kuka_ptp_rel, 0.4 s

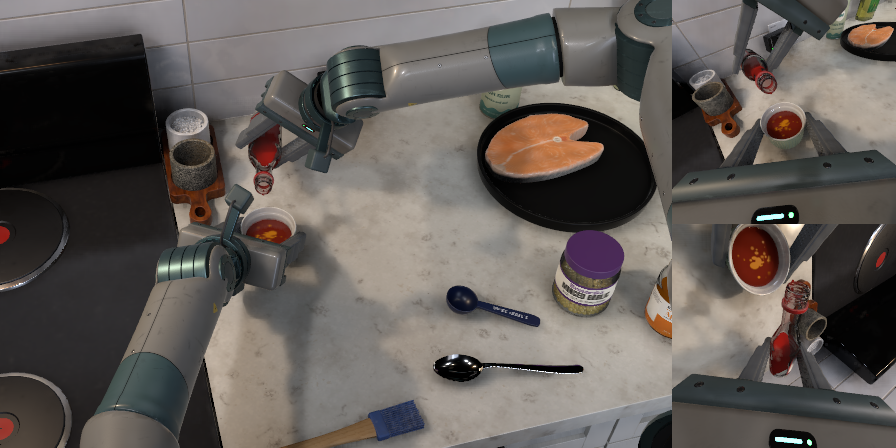R joints 97 67 -111 97 -121 48 -61, 732 -517 78, 63 -10 -77, 75 33 57, 45. L joints 75 -17 -95 50 -83 27 -22, 658 -421 31, 17 -80 -57, -98 -21 0, 73. Torso joints 749. Camera 174 280 954, 33 -60 -73, -87 -50 2

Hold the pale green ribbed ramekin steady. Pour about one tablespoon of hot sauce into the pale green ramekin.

R: PTP_REL {A1 0.43, A2 0.87, A3 3.23, A4 -5.12, A5 16.96, A6 -0.54, A7 -3.16}
R: GRIP(30.4)
L: GRIP(65.3)
